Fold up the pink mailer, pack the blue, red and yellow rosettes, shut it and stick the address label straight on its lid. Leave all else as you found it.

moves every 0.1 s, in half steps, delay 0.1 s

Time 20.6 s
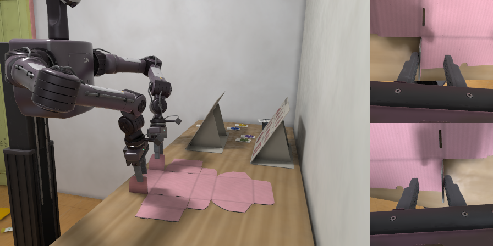C513 R460612511512596525483526405041e421525430 L470612558502596473480474406040e453521645

R508530555533498501500 L486532446470502515500
R505540535526498501500 L492540463476500513500
R503540519516500501500 L495540479485500507500
R500528507509500501500 L497528491493500503500
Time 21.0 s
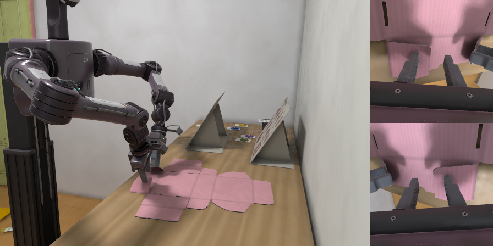C513 R463618523510588546484547413040e419532430 L467618546492588454483453413040e453528644

R497508500502500501500 L497510500
R496472488490500500500 L501470513511500498500
R496434471479500505500e517450500 L507432529522500496500
R502422452475500504500e519438501 L520422541526500494500
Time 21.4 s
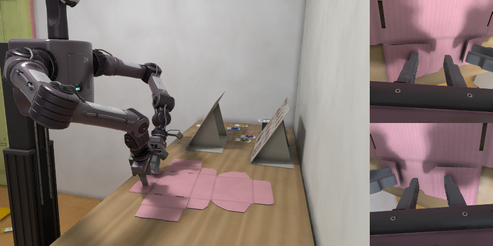C513 R462619523509588546483547413040e419533430 L467619546491588454483453413040e453528644

R509434438475500504500 L532434552526500494500e512448494
R523454426478500504500 L549454559522500496500
R538472417481500503500 L567472561519500497500
R553494417483500503500e508476506 L580494556517500497500
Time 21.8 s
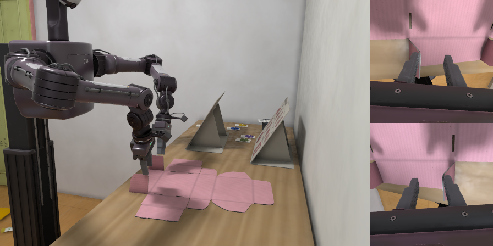C513 R465605510506595530482531407040e421522429 L475605556494595470482470406040e454518644

R563512424485500504500e522482518 L587510546515500496500
R572522435485500504500 L591522534515500496500
R578530444484500501500 L592530522514500498500
R582538455484500501500 L592538508514500498500
